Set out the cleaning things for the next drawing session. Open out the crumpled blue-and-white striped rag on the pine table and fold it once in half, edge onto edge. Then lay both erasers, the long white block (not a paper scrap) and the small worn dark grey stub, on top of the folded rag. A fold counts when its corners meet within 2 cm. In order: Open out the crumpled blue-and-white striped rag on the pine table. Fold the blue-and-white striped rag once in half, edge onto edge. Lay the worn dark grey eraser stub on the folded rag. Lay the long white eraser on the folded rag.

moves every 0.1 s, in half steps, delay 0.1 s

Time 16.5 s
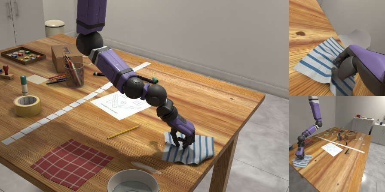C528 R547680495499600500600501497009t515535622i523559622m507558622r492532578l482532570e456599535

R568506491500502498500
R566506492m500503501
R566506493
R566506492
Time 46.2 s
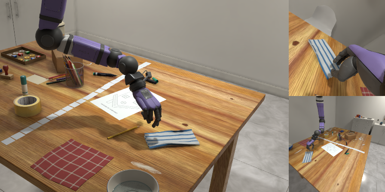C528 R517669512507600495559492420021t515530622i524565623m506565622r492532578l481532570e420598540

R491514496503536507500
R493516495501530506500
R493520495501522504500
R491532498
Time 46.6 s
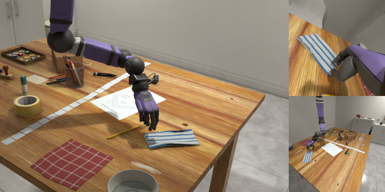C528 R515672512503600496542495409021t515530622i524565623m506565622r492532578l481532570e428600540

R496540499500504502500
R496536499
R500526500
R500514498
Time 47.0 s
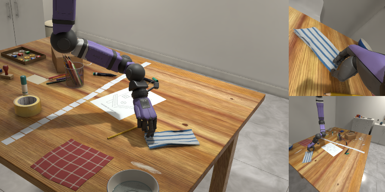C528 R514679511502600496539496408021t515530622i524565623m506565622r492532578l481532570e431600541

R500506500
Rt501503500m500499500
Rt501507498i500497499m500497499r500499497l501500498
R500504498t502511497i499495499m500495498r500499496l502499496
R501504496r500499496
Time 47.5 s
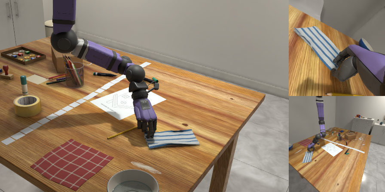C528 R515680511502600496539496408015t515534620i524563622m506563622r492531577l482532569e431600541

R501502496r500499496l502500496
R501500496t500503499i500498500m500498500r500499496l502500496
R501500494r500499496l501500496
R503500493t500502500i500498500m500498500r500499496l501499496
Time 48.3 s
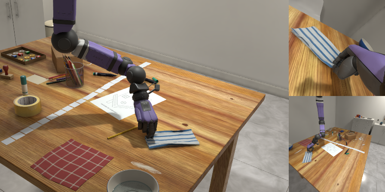C528 R515680509502600496539496408000t516543618i523558622m506557620r492529569l483530559e432600541

R501500496t500504499i500497499m500497500r500500496
R501500496
Rr500500497
hold
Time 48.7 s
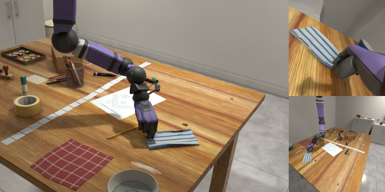C528 R516680508502600496539496408000t516543619i523557622m506555621r492529565l484531557e432600542

R500498500
R500492498
R500484498
R502480498
R502480498
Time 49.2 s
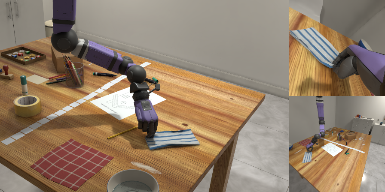C528 R516678508502600496539496408000t516543619i523557622m507555621r492529564l484531557e431600542

R502488498
R500496498
hold
hold
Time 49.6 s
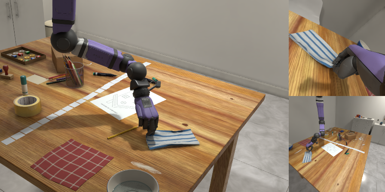C528 R516676508502600496539496408000t516543619i523557622m507555621r492529564l484531557e431600542

R500508500
R500516500
R500518500
R500516500
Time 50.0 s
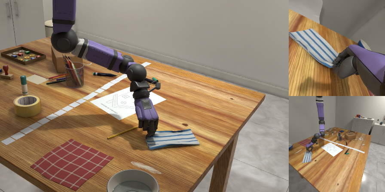C528 R516678508502600496539496408000t516544619i523557622m507555621r492529564l484531557e431600542

R500510500
hold
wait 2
R502500498t500502500i500498500m499500500r499500500l500500502
Rt499495502i500502501m500504501r499501504
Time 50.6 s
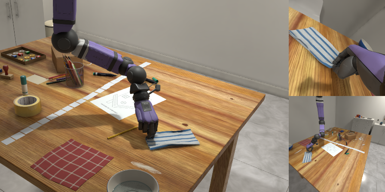C528 R516680507502600496539496408000t516543619i523557622m506555621r492529565l483531557e432600542

R501500496t499488503i500507501m500509502r499501506l500500507
R501500496t499486502i500509501m500510501r499502511l500501509
R501500496t499490502m500507501
R501498496r500502506
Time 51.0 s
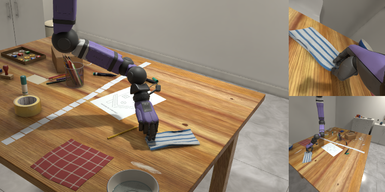C528 R516680507502600496539496408018t515532621i523564623m506565623r491530574l483531564e432600542

R502482498l499500502
R502466500500498500500l499501505
R500464502500492500500
R500468502498486498500
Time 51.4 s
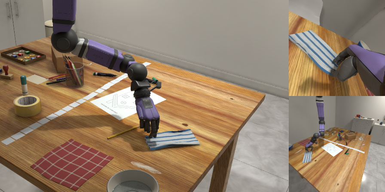C528 R517675506502600496540496408023t515529622i523566623m506566623r491532578l482532569e431600542

R502474502497478496500
R503478504495470495500
R501476504495466495500
R503474506495464495500
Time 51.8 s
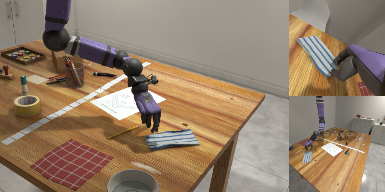C528 R517669507505600494556492418023t515529622i523566623m506566623r491532578l482532570e424599542

R503474506495464495500
R503476506495464493500
R503476504495464493500
R503476504495466495500
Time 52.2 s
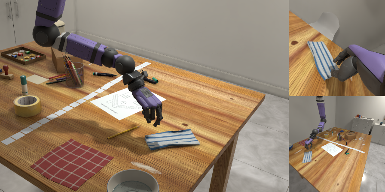C528 R518663508512599491578486439023t515529622i523566623m506566623r491532578l482532570e412596548

R503480504497472496500
R503486504499480496500
R500492502500490498500
hold
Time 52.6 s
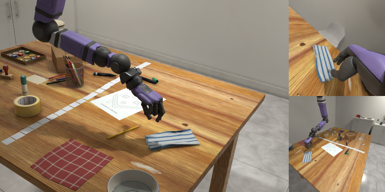C528 R519659509515599492586483452023t515529622i523566623m506566623r491532578l482532570e411595554

hold
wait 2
Rt500496500i500506500m500497498
Rt500484502i498518500m499488493
Rt500471502i497529498m499477479
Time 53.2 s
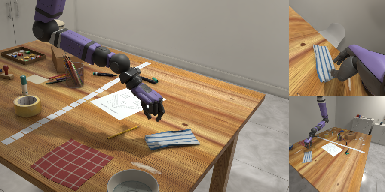C528 R519659509515599492586483452024t515528622i523567623m506566623r491532578l482532570e411595555

Rt500469499i494530495m500476471
Rt501478498i495520495m501486475
Rt500487498i495509497m501493484
Rt500494499m501497492
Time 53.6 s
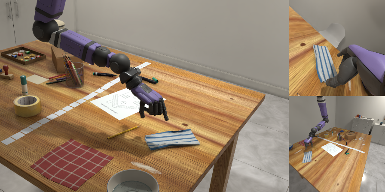C528 R519659509515599492586483452061t515495623i517602619m506539592r491532578l482532570e411595555

hold
R500498502500500498500t500503499i500496501
R497488505501504496500t500511500i500489503
R491474508502510491500t500511500i500491503
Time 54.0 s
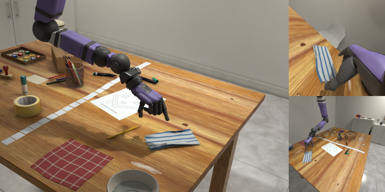C528 R519659509516598492586482452061t515493622i515600619m507537587r491532578l482532570e410595555

R486454513505516485500t500511500i500493502
R481442518507522482500t500511500i500491502
R481442520507522482500t500510500i500489502
R487446517505520483500t500509500i500488501
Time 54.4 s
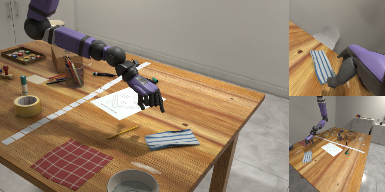C528 R516648512526596493576475440041t515507622i516588622m507537587r491532578l482532570e400591547

R489450514505520483500t500506500i499487500
R489452514505520485500t500505500
R487452515505518485500t500504500i500497500
R489458514504516487500t500506500i500498500
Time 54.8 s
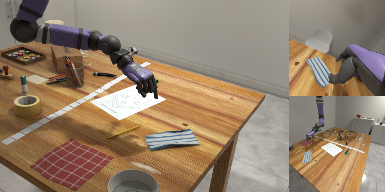C528 R513637516537593493563469429025t515515622i515574623m507537587r491532578l482532570e400589527

R490468510502514491500t500497500
R495480507503508495500t500502499i500492499m500499498r500499498l501500499
R498492502502504498500i500499500m499500500r500499500l501500500
Rt500504500i500501500
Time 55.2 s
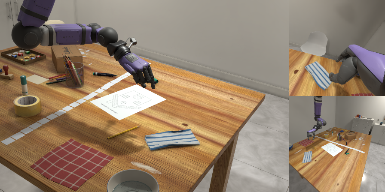C528 R512631518542590492555467423023t515516622i515572623m507536586r491532578l482532570e405590518

Rt500501500i500502500m500500501l500500501
Ri500502500
Rt500502500i500499500r500500499 B500499503
Rt500507499i500495500m500499498r500500497l501500499 B498497509
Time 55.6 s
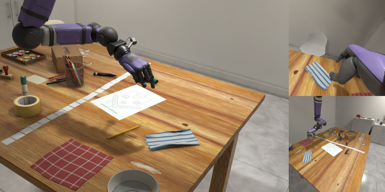C528 R512631518542590492555467423020t515520622i515572623m506536587r491531579l482532570e405590518

Rt501511498i501490499m500498496r500499496l501499496 B495495517
Rt500500501i500502500m500500501r500501500l500500501 B493491526
Rt500496501m500501502r500500501 B491488534
B488486541
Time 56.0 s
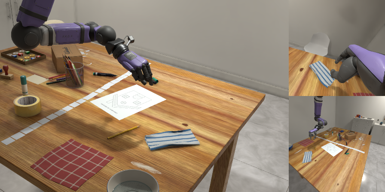C528 R509631525543590495560467427014t515524622i515570623m506536586r492531578l482532570e404590518

B485484548
Ri500501500 B483481555
B480479561
B476479566
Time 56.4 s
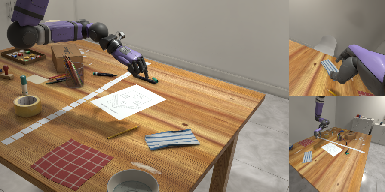C528 R504631541543590501570467436018t515522622i515572623m506536587r492531578l482532571e401590519

B472478570
B470478574
B467479578
B464480580
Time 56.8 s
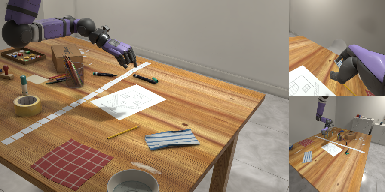C528 R491631566542590510582467453018t515522622i515573623m506536587r492531578l482532571e396590522

B462481581
B461483582
R500500500 B460486582
B460489581
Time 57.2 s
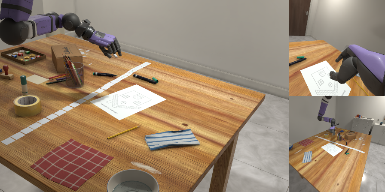C528 R469631598538590521592467477018t515522622i515573623m506536587r492531578l482532571e389590530

B461492579
B462495576
B464497573
B467499568
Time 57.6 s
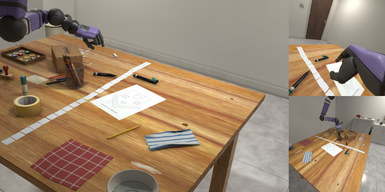C528 R450631621532590528594467497018t515522622i515573623m506536587r492531578l482532571e386590536

B470501563
B473502558
B476503551
B480503544
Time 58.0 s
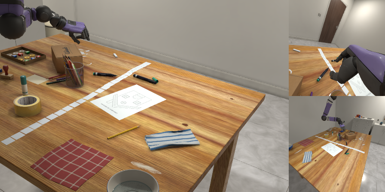C528 R428631641526590534593467516018t515522622i515573623m506536587r492531578l482532571e382590545

B484503537
B488503530
B492503522
B495502513
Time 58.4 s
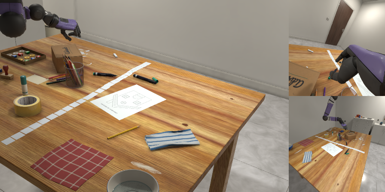C528 R419631649523590537591467525018t515522622i515573623m506536587r492531578l482532571e382590549

hold
hold
hold
hold
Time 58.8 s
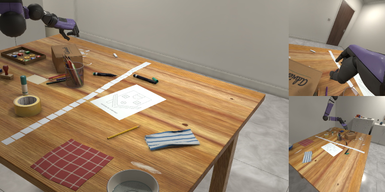C528 R417631650522590537591467526018t515522622i515573623m506536587r492531578l482532571e381590550

hold
R495516499498498508500
R489536497495494515500
R487554494493492520500
R485566495492492523500
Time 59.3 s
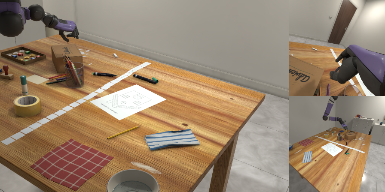C528 R416635649516592536592473528018t515522622i515573623m506536587r492531578l482532571e378590548

R486572496493494520500
R492568502496496514500
R496564505497496511500
R497562506498496508500
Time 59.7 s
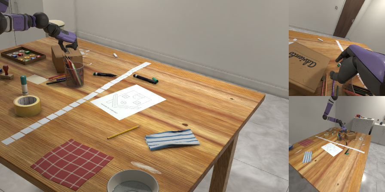C528 R413651649501595531593488534018t515522622i515573623m506536587r492531578l482532571e360589548

R499562505498498508500
R499562505498498508500
R499558505497498506500
R499550505497498506500
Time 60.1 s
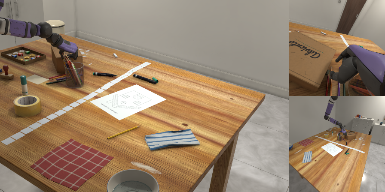C528 R412663650495595530593494535018t515522622i515573623m506536587r492531578l482532571e355591553

R500530504
R500512500
hold
hold
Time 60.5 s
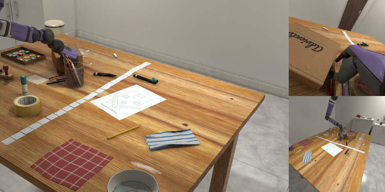C528 R412671651492596528593497536018t515522622i515573623m506536587r492531578l482532571e354593557

R499510503
R499520505
R498524508
R499524505
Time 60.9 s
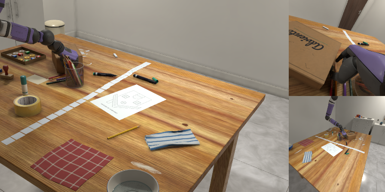C528 R412673651492596528593497536018t515522622i515573623m506536587r492531578l482532571e355593557

R499522503
R499520503
R499518503
R499516503
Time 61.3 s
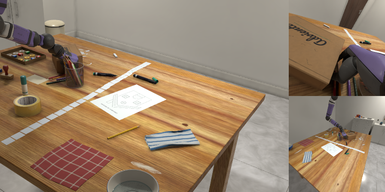C528 R412678652492596528593497536018t515522622i515573623m506536587r492531578l482532571e357594560

R498510501
R500504500
hold
hold
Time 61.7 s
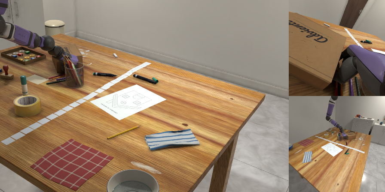C528 R412680653492596529593497536018t515522622i515573623m506536587r492531578l482532571e357595560

Rt500504500i500498500
Rt500505500
Ri500498500
Rt500505500i500497500
Rt499505500
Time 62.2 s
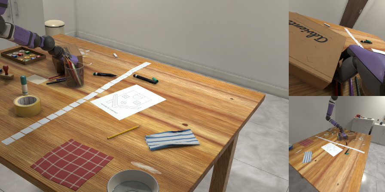C528 R411680653492596528593497536015t516524622i515571623m506536587r492531578l482532571e357595560

Ri499497500
Rt499505500i500497500
Rt499505500i500496500
Rt499506500i500495500
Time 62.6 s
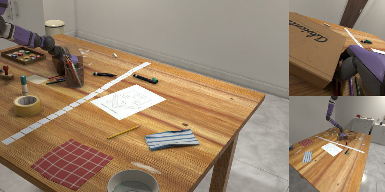C528 R411680653492596528593497536011t516526622i515567623m506536587r492531578l482532571e357595560

Rt499506499i500495499
Rt499507499i500499500
Rt500506498i501496499m500500499l501500500
Rt500510497i501491499m500499496r500499497l501500497
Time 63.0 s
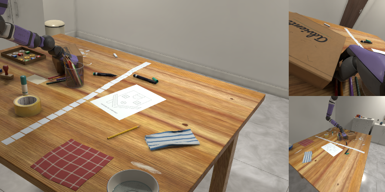C528 R411680653492596528593497536007t516529622i515565623m506536587r492531578l482532570e357595560

Rt500513496i502486497m500498496r500499496l502499496
Ri502487497m500498496r500499496
Rt500513496m500498496r500499496l502500496
Rm500498496r500499496l502500496
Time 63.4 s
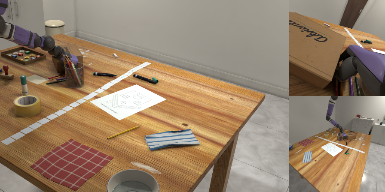C528 R411680653492596528593497536005t516529622i516562622m506535582r492530575l483531566e357595560

Rm500499496r500499496l501499496
Rm500499496r500499496l501499496
R500500500m500499496r500499496l500499496
R502484496m500499496r500499496
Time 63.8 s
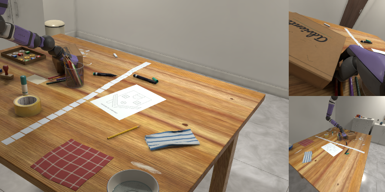C528 R411680653492596528593497536004t516529622i516563622m507533577r492529570l484530560e357595560

R503464494t500511497i501490498m500499496r500499496l500500498
R504452491t501507498i501494499m500500496r500500496l500501499
R505444493501500497500t501506499i501495499m500501498r500501498l500501501
R507428496504502491500m500501501l500501503
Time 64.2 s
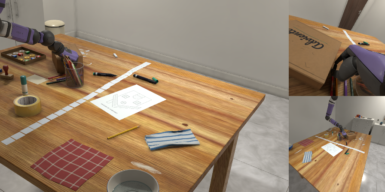C528 R412670651493596529593496536004t516529622i516563622m507532572r492528566l483530558e355593556

R511412498505504485500t500507498m500501503r499501500
R517402502508504482500i500494499
R524396509510504481500t501509497i501493498m500500501
R532398511510502481500t501510497i501492498m500500499r500500498l501500500
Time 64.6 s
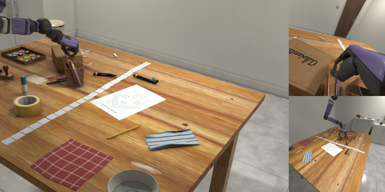C528 R415652651504594533593484534005t515529622i516563622m507533575r492529568l483531560e359590550

R538404517509498479500t501511497i501490498m500499497r500500497l501500499
R533424513508498482500t501512497i501488498m500499496r500500496l501500498
R525446511506500487500t501513496i502487497
R513472506505500493500t501511497i501489498m500500498r500500497
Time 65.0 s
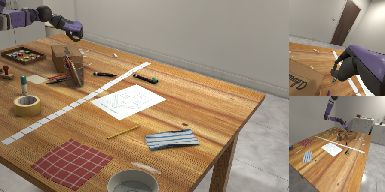C528 R423633654516591539590470533004t516529622i516563622m507532572r492529566l483531558e359590550

Rt501508498i501494499
Rt501506498i501495499m500500502r500501500l501500502
R500500500m500500504r500501501l501500504
Rr499501502
